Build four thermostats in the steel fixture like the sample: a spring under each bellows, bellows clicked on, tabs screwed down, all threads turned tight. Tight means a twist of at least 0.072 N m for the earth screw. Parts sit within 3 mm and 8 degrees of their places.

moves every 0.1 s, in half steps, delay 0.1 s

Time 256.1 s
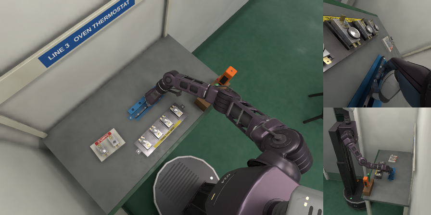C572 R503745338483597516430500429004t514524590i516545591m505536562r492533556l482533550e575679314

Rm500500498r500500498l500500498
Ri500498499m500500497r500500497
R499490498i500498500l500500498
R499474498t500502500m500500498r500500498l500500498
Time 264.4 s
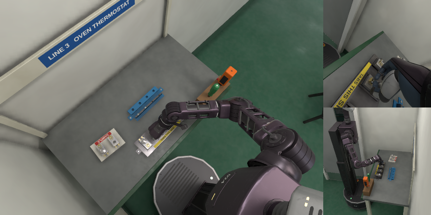C572 R511739294501599511430509429000t514527591i516543592m505536558r492534551l482533546e590685308

R497502499
R497504499
R497504499
R497504499
hold
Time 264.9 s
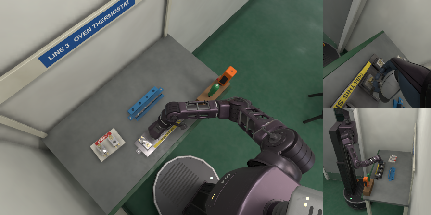C572 R511740294501599511430509429000t514527591i516543592m505536558r492534551l482533546e590686308

R498502496
R499502498
R499502498
R499502498
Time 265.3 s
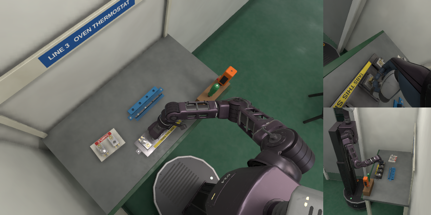C572 R511740294501599511430509429000t514527591i516543592m505536558r492534551l482533546e590686307

hold
Rt500503499i500498499
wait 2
Rt500501500i500500499
Rt500497500i499506500m500500502r500500502l500500501
Rt500494502i499512501m500499503l500500502
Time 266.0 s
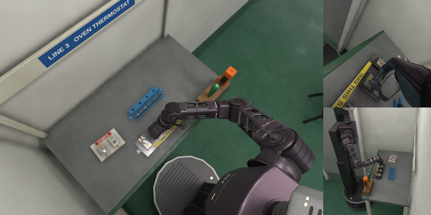C572 R511741294501599511430509429000t515531590i516541591m505536558r492534551l482533546e590686307

Rt500493501i498513501m500499503l500500503
Rm500500502r500500502l500500501
Rm500501502l500500501
Rl500500501
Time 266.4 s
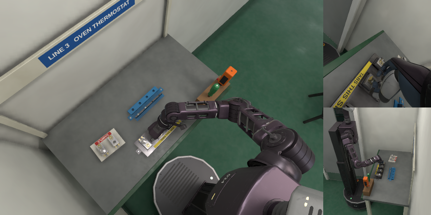C572 R511741294501599511430509429008t515525591i515554591m505535561r492534553l482533549e590686307

Rr500500501
R499490498
R496476502
R483468515502500504500
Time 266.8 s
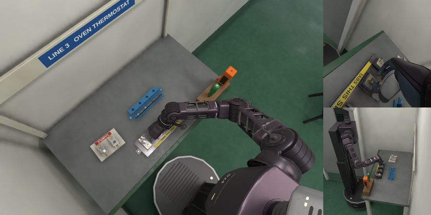C572 R511739294501599511430509429010t515524591i514556591m505536562r492534555l482533550e590686307

R463472535502500508500
R442482556503500512500
R427496570504500514500
R421506573505498515500
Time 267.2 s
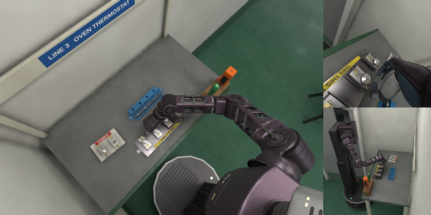C572 R502735303495599513430506429010t515524591i514556591m505536562r492534555l482533550e585683310

R423514572505498515500
R437518559504500514500
R456520543502500510500
R475520523503500505500
